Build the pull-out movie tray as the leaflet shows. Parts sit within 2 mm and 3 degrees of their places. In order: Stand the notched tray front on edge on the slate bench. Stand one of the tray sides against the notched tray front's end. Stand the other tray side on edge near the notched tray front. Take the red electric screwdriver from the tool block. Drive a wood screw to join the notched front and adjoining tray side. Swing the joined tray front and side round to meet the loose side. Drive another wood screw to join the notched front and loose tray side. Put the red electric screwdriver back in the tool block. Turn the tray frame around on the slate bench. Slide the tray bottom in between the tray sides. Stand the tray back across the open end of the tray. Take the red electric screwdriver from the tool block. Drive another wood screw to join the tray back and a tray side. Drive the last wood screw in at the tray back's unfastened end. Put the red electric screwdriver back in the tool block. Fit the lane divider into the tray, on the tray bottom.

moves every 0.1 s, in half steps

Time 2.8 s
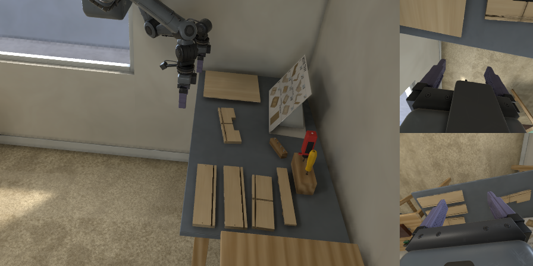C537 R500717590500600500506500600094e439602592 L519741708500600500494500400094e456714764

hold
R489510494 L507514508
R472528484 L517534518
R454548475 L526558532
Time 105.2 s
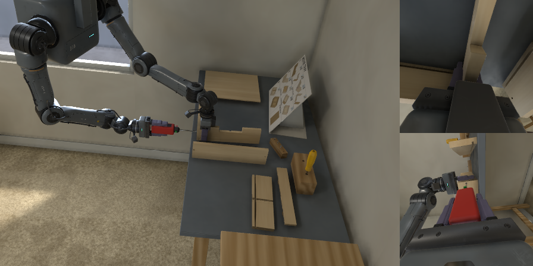C537 R484783627600499495501600495046e360744594 L528792625500600500496500400019e452722671

hold
hold
hold
R529492495
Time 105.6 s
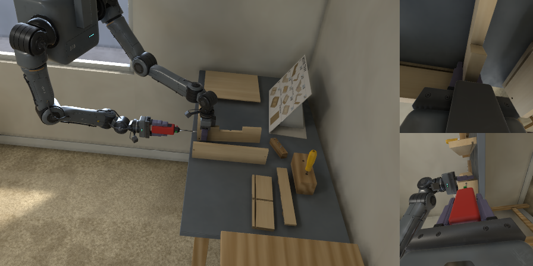C537 R484783627600499495500600495046e360744594 L528792625500600500496500400019e452722671

R531492496
R534492495
hold
R532492494
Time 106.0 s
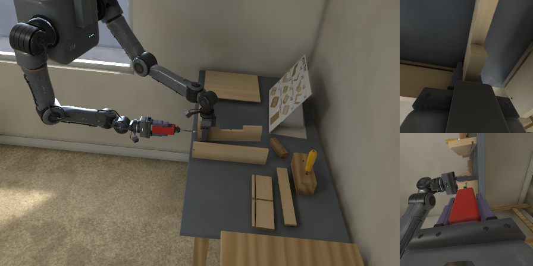C537 R485783627600500495500600495046e361744594 L528792625500600500496500400019e452722671

R532492494
R534492495
hold
hold
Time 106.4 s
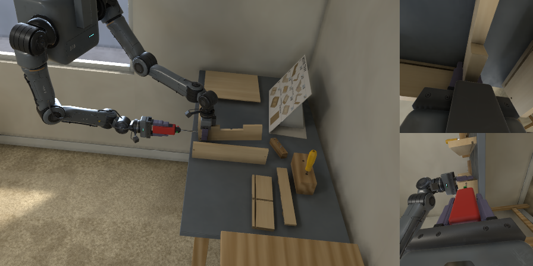C537 R485783627600500495500600495046e361744594 L529791625501600500496500400019e452722671

hold
R516492495
R498490496
R474490498
R450492500504502498500
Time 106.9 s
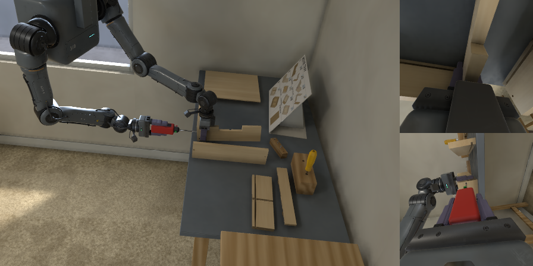C537 R483783627600501495498600496046e358744592 L527791624499600500494500400019e451723671

R433492499
R432496501
R458496499
R487498500 Le486508492
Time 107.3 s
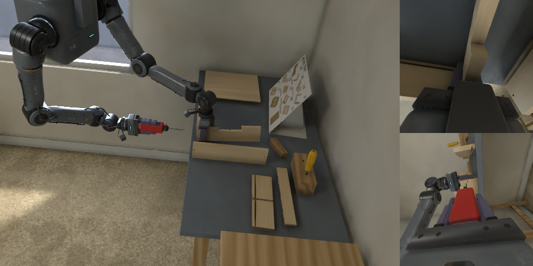C537 R470781627600501494499600497046e348744590 L526791624499600500494500400019e451723671

hold
Le485504486
Le487502480
Le492498481
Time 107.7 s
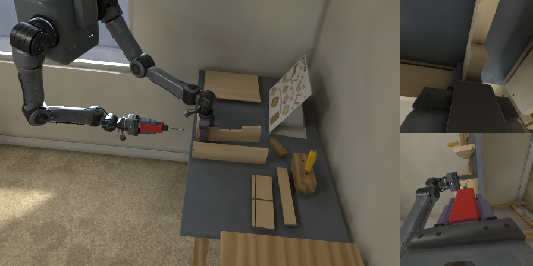C537 R470781627600500494500600497046e348744590 L526792624499600500494500400019e449723668

Le493496482
Le496492479
Le498490476
Le499486474
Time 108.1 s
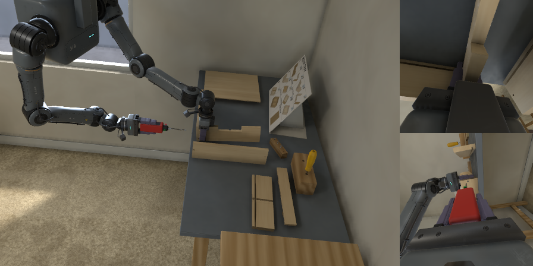C537 R470781627600500494500600497046e348744590 L526792624499600499494499400019e450720663

R490490487 L498496503497504500500
R474474468 L499482512498512503500
R474474468 L503462520499518504500
R489486484 L506450522501522506500
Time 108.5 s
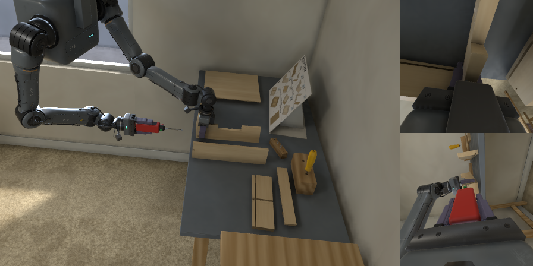C537 R466778622600501495499600497046e343743584 L525788627495600498486497401019e450720664

L508448529504526505500
L509456534505528506500
L507470538505532506500
L507480543505536504500e513500525
